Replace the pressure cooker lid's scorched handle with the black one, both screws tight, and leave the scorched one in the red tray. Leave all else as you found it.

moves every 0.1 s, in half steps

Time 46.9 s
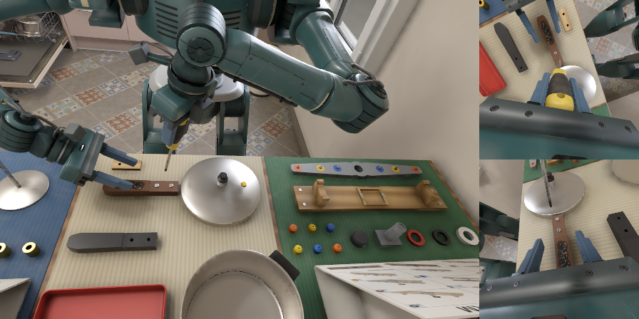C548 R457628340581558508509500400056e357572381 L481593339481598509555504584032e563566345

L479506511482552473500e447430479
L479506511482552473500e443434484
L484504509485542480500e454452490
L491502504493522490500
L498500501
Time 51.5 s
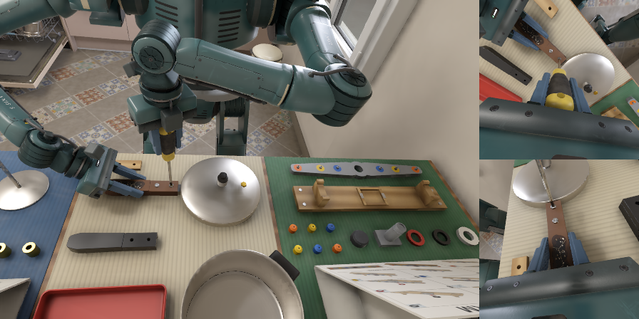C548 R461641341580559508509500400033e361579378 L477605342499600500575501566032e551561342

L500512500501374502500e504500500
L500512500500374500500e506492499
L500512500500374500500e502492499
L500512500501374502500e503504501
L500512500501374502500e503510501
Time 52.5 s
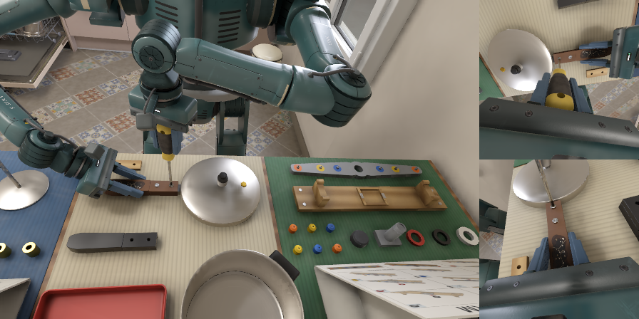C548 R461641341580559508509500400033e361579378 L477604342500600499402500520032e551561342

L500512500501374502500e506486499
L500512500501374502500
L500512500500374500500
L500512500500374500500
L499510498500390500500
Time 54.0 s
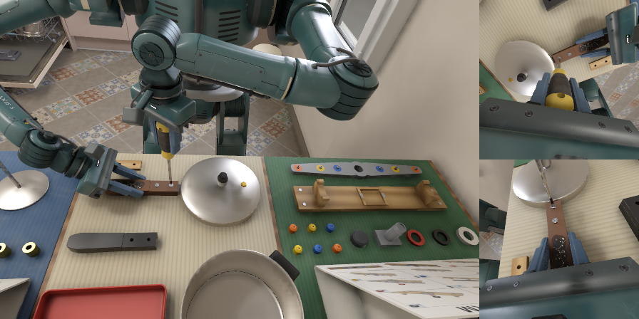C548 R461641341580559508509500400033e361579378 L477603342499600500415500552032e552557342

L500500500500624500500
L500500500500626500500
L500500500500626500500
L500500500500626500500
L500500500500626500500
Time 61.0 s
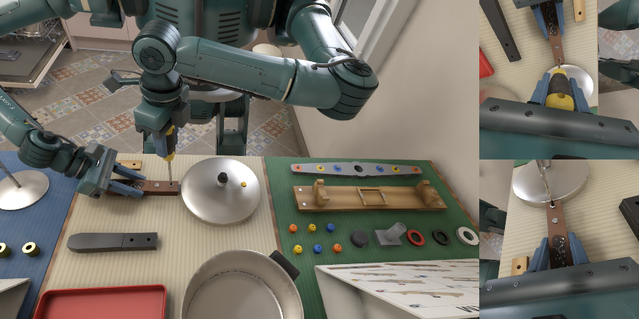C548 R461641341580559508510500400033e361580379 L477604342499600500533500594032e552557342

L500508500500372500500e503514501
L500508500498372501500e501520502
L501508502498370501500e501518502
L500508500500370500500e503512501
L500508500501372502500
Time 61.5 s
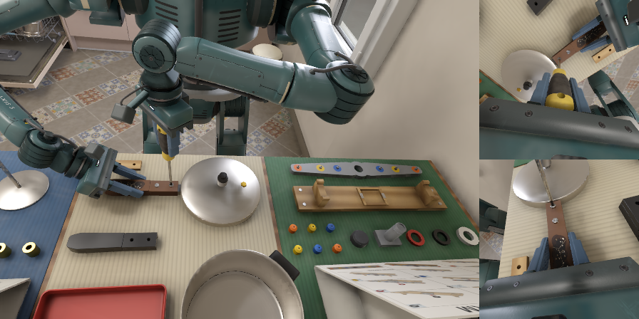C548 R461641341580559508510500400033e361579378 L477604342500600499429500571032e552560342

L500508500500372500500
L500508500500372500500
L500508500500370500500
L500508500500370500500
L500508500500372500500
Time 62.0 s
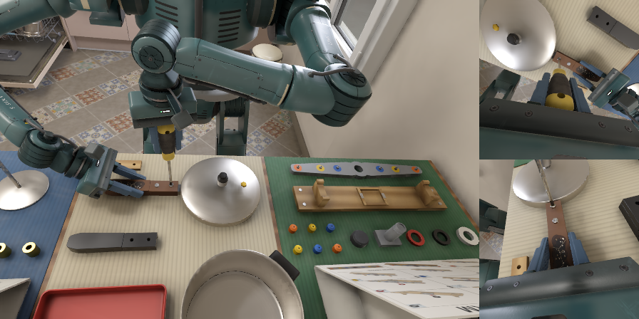C548 R461641341580559508510500400033e361579378 L477604342500600500410500456032e551561342

L500508500500372500500
L500508500500388500500
L500498500500470500500e502492499
L500490500500562500500e505468498
L500488500500612500500e505466498
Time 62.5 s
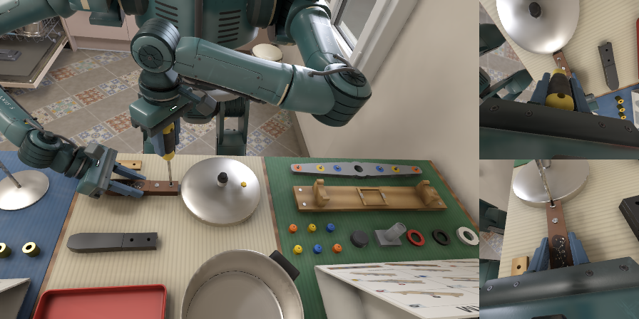C548 R461641341580559508510500400033e361579378 L477604342500600500438500421032e551559342

L500492500500624500500
L500498500500626500500
L502498499500626500500
L500500500500626500500
L500500500500626500500
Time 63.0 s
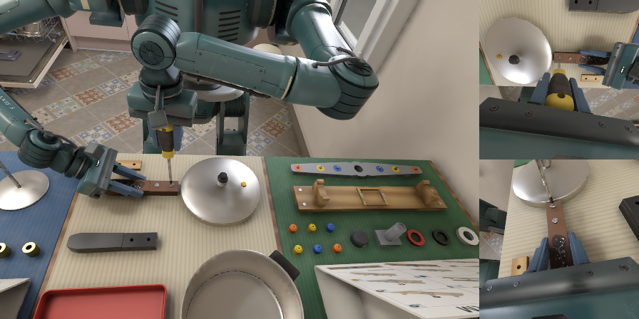C548 R461641341580559508510500400033e361579378 L477603342500600500402500521032e552557342

L500500500500626500500
L500500500498626501500
L500500500498626501500
L500500500500624500500
L500500500499626498500
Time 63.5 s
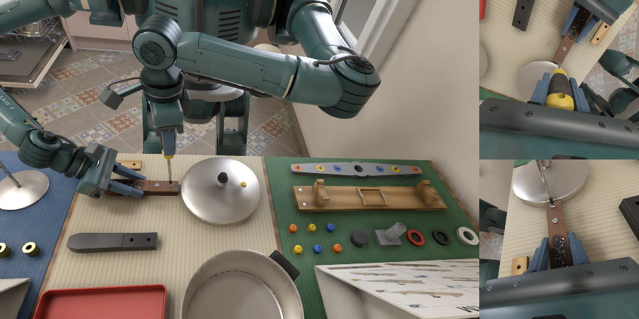C548 R461641341580559508510500400033e361579378 L477603342499600500476500597032e552556342

L500500500500626500500
L500498500500626500500
L500498500500626500500
L499500498499626498500
L500500500499626498500
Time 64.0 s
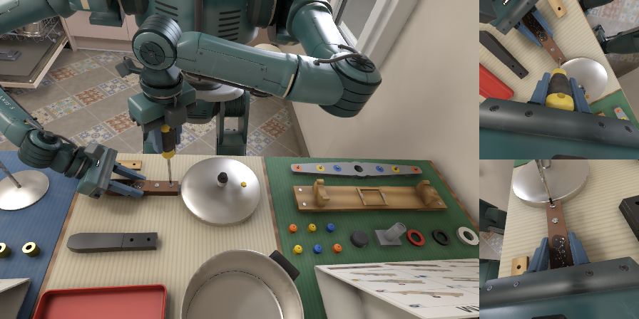C548 R461641341580559508510500400033e361579378 L477603342499600500577501563032e552555342

L500500500500626500500
L500502500500626500500
L500510500500624500500
L500518500499618498500
L500514500500576500500
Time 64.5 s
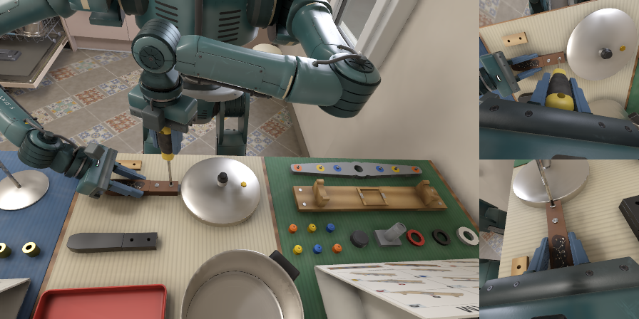C548 R461641341580559508510500400033e361579378 L477604342499600500591501460032e552556342

L500508500500530500500
hold
L500508500500500500500
L500508500500492500500
L500508500500450500500
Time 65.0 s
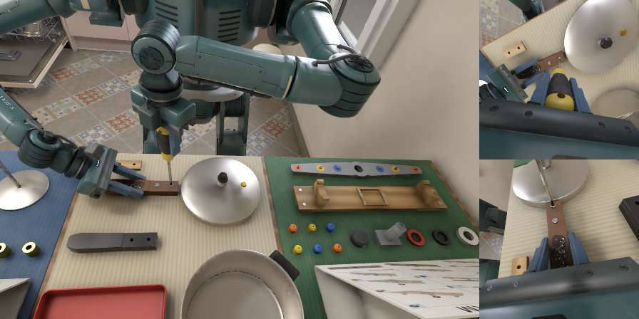C548 R461641341580559508510500400033e361579378 L477604342500600500588500452032e552555342

L500508500500404500500
L500508500500378500500
L500508500500372500500
L500508500500370500500
L502508499501372502500e503514501
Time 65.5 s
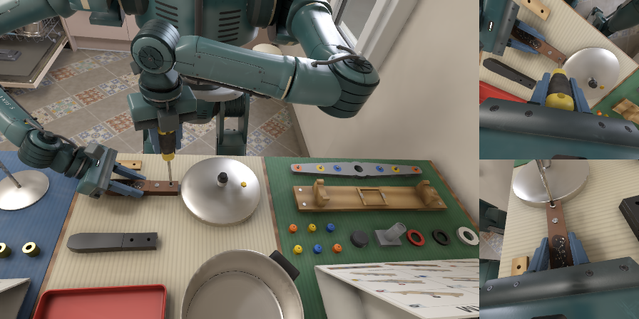C548 R461641341580559508510500400033e361579378 L477604342500600500590500543032e552556342

L502508499501372502500e503514501
L501508502500372500500e503514501
L501508502500372500500
L501508502500372500500
L500508500501370502500
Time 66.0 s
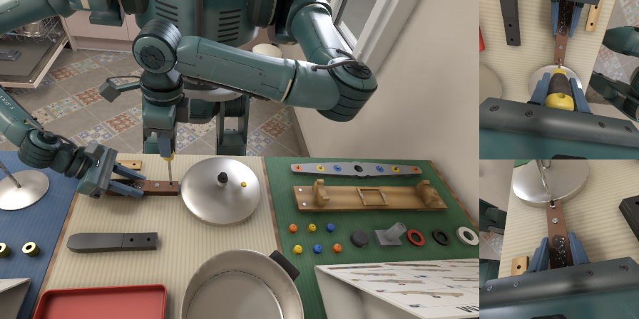C548 R461641341580559508510500400033e361579378 L477604342499600500489500599032e552558342

L500508500500370500500
L500508500500372500500
L500508500500372500500
L500508500500372500500
L500508500500372500500
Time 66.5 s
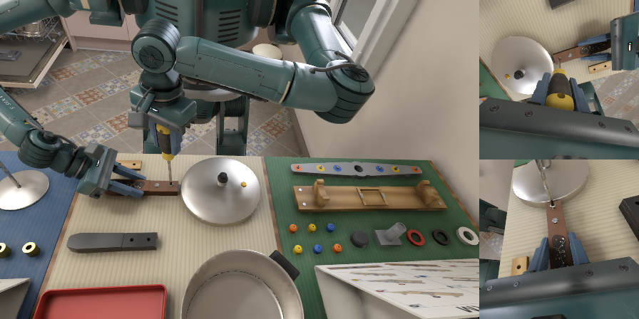C548 R461641341580559508510500400033e361579378 L477604342500600500406500534032e551559342

L500508500500372500500
L500508500500370500500
L500508500500370500500
L500508500500372500500
L500508500500372500500
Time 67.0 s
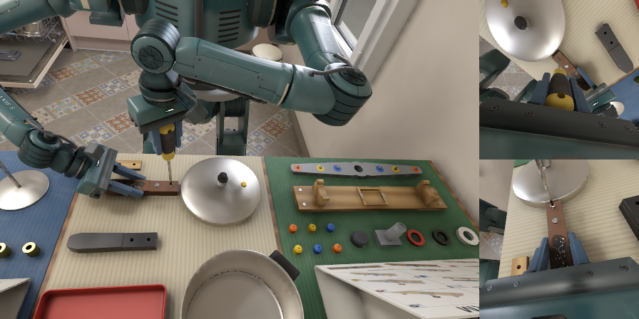C548 R461641341580559508510500400033e361579378 L477604342500600500429500430032e551561342

L500506500500388500500e501520502
L500498500500470500500
L500490500500562500500e501468497
L500488500500612500500e507456497
L500492500498624501500
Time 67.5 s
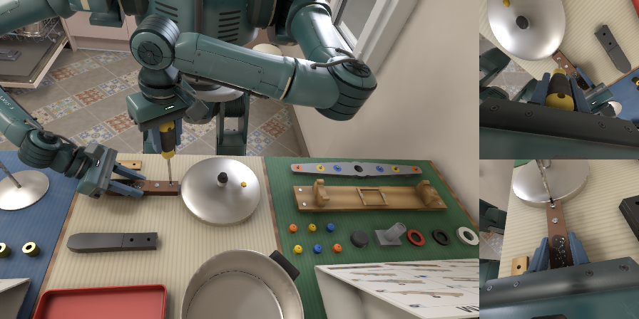C548 R461641341580559508510500400033e361579378 L477603342500600500416500445032e551557342

L500498500500626500500
L500498500500626500500
L500500500500626500500
L500500500500626500500
L502500499500624500500
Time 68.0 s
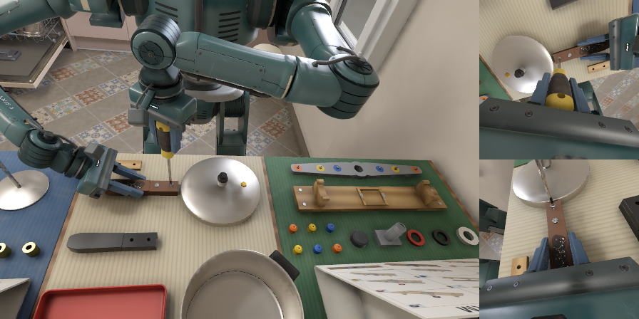C548 R461641341580559508510500400033e361579379 L477603342500600500415500552032e552556342

L500500500500624500500
L500500500498626501500
L500498500498626501500
L500498500500626500500
L500500500499626498500
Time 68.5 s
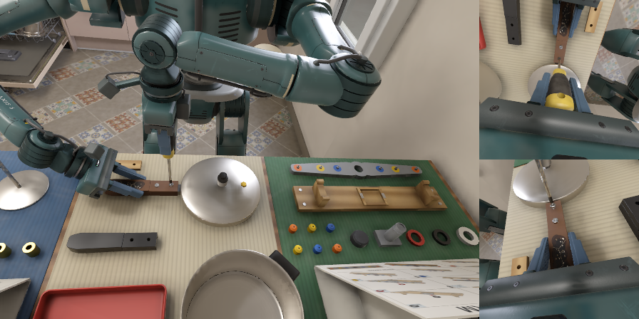C548 R461641341580559508510500400033e361579379 L477602342499600500498500600032e552556342

L500500500499626498500
L500500500500626500500
L500500500500626500500
L500500500500626500500
L500500500499626498500
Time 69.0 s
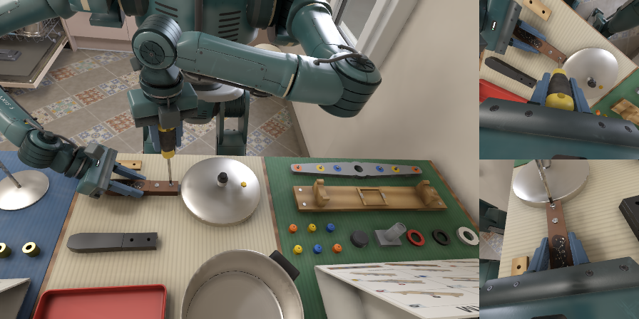C548 R461641341580559508510500400033e361579379 L477602342499600500590501544032e552555342

L500502500499624498500
L500510500500624500500
L500518500500610500500
L500516500500528500500
L500508500500436500500
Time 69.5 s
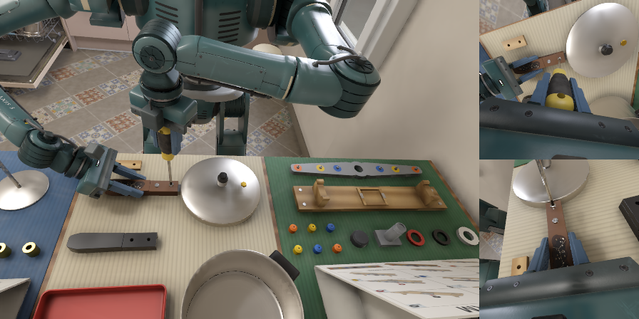C548 R461641341580559508510500400033e361579378 L477604342499600500595501468032e552556342

L500508500502384499500
L502508499500374500500
L500508500500372500500
L500508500500370500500
L500508500501370502500
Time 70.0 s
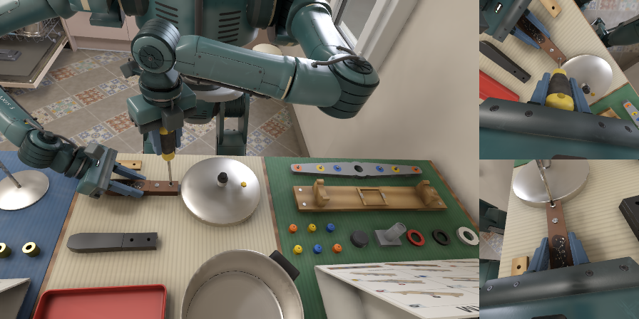C548 R461641341580559508510500400033e361579378 L477604342500600500571500571032e552556342

L501508502501372502500
L501508502501372502500e503514501
L500508500501372502500e498514501
L500508500501372502500e498512501
L500508500501372502500e498510501
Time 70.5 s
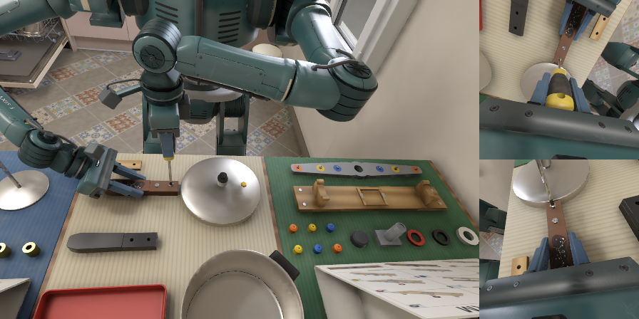C548 R461641341580559508510500400033e361579378 L477604342499600500478500598032e552558342

L498508501500372500500e498512501
L498508501500372500500
L500508500501372502500
L500508500499372503500
L500508500501370502500
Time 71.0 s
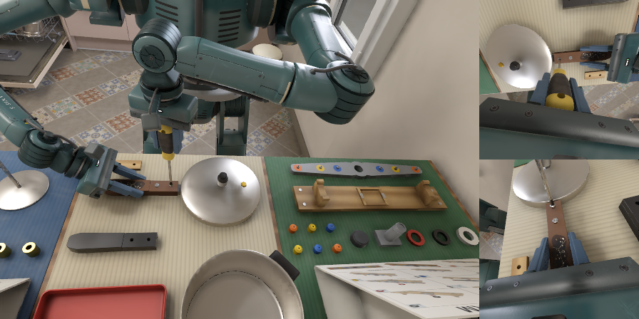C548 R461641341580559508510500400033e361579378 L477604342500600500401500512032e552559342

L498508501500370500500
L498508501500372500500
L500508500500372500500
L499508498501372502500
L499508498500380500500
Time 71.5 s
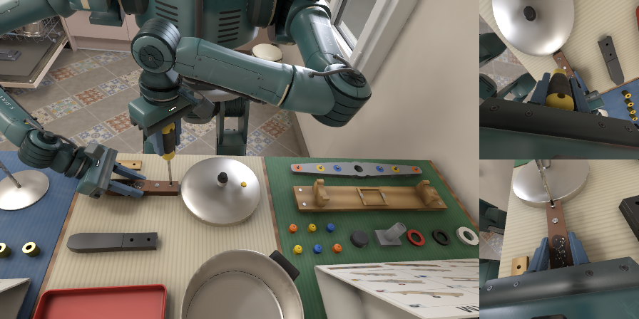C548 R461641341580559508510500400033e361579378 L477604342500600500446500416032e551561342

L500508500500420500500
hold
hold
hold
L500498500500544500500
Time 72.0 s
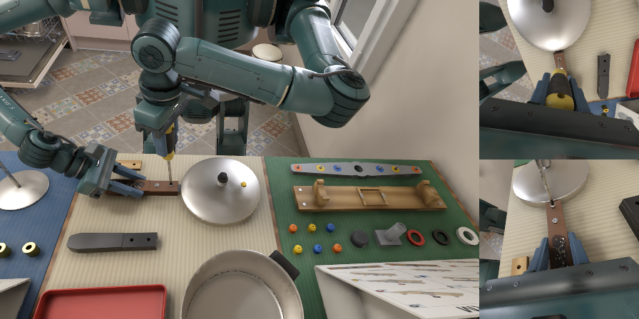C548 R461641341580559508510500400033e361579378 L477604342500600500467500406032e551562342

L500490500500592500500e501468497
L500488500500614500500e505464498
L500492500498616501500e502478499
L500498500500618500500
L500500500500618500500
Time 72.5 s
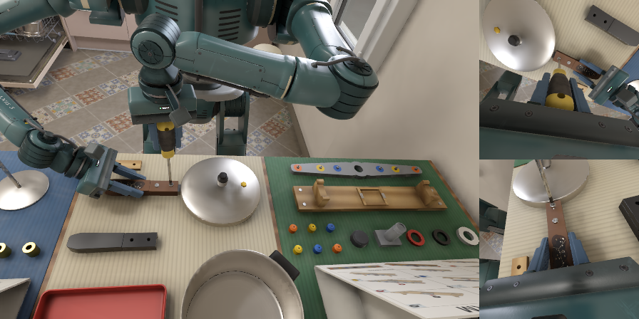C548 R461640341580559508510500400033e361579378 L477602342500600500402500480032e552556342

L500498500500618500500
L500498500498618501500
L500500500498618501500
L500500500500618500500
L500500500500618500500
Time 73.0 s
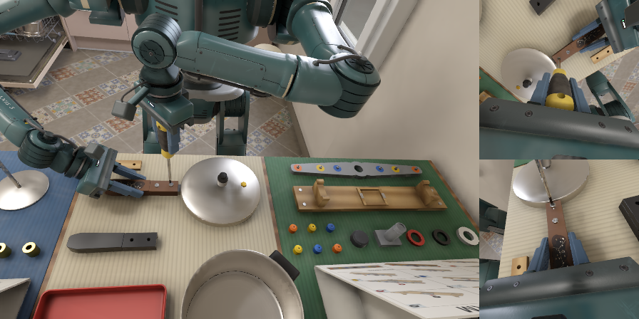C548 R461640341580559508510500400033e361579378 L477602342499600500427500568032e552556342

L500500500500618500500
L502500499499618498500
L502500499499618498500
L500510500500618500500
L500518500500602500500
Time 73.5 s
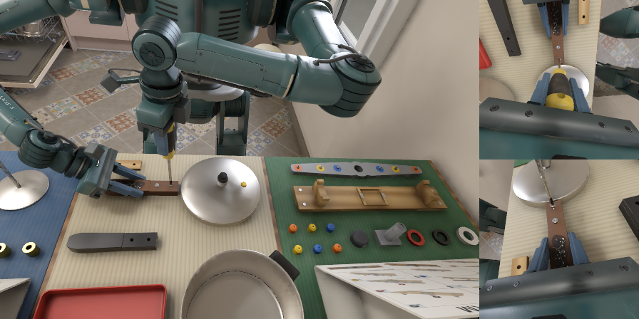C548 R461640341580559508510500400033e361579378 L477604342499600500532500595032e552555342

L500516500500524500500
L500508500500438500500
L500508500500392500500
L500508500500382500500
L500508500501380502500
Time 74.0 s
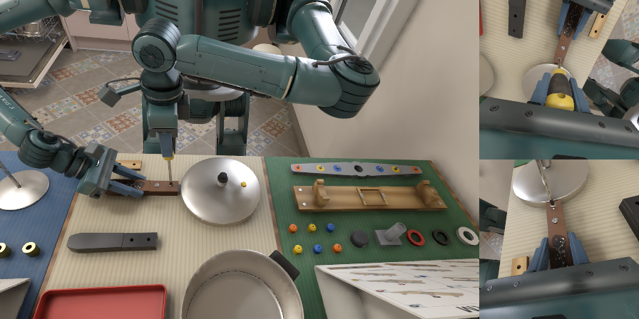C548 R461641341580559508510500400033e361579378 L477604342499600499473500596032e552556342

L500508500501378502500
L500508500500380500500
L500508500500380500500
L500508500501380502500
L500508500501380502500
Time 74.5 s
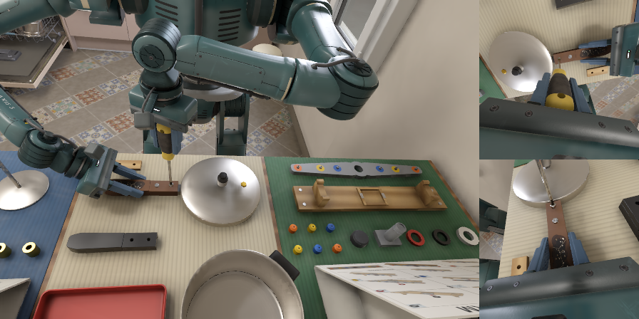C548 R461641341580559508510500400033e361579378 L477604342499600499403500524032e552557342

L500508500500378500500
L498508501500378500500
L500508500501378502500
L500508500501380502500
L500508500501380502500e498516501
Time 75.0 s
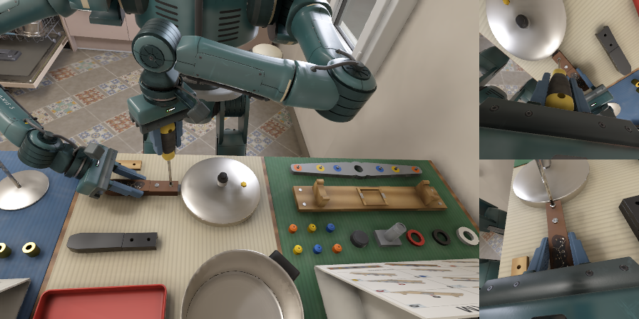C548 R461641341580559508510500400033e361579378 L477604342500600500431499427032e552558342

L498506501500396500500e498518501
L500492500500474500500
L500480500500562500500
L497480499500612500500
L494490501500624500500
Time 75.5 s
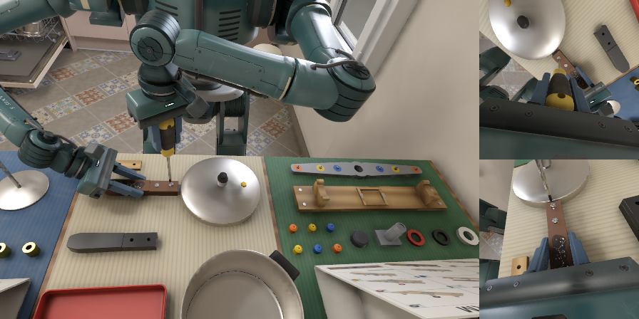C548 R461640341580559508510500400033e361579378 L477601342500600500423500436032e551558342

L493498499500624500500
L493500499500624500500
L493500499500624500500
L494498501498624501500
L494498501498624501500
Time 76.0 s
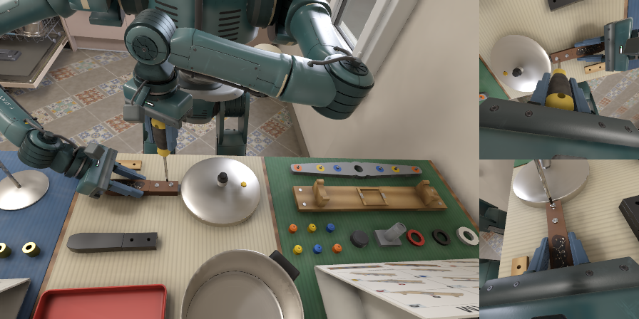C548 R461640341580559508510500400033e361579378 L475601342499600499413499550032e550556342

L493500499499622498500
L493500499499624498500
L493500499500624500500
L496500500500624500500
L495500498500624500500
